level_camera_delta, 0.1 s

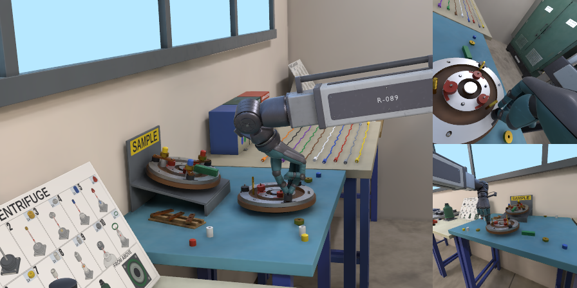R 163 443 1501, 0 100 0, 91 0 41, 0, tips 15 43 122, 23 58 122, 7 52 123, -9 32 78, -18 32 70. Base. Camera 1369, -1 21 98, 100 4 0

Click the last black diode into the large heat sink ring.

R500506500500500500501t500500499i500496499m500498499r500500500l500501500 B500500500
